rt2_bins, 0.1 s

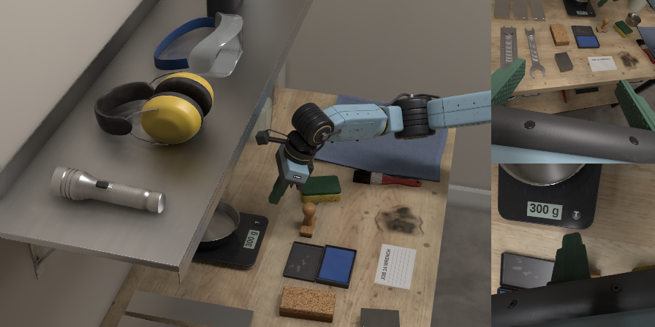R 514 -512 97, 35 -14 -93, -41 -91 -1, 0. L 378 73 303, 35 -80 -49, -91 -42 4, 110. Camera 1250 683 1278, -38 -69 -61, -87 49 -1

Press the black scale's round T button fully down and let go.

0 135 123 123 128 128 128 255 128 128 128 128 128 128 0
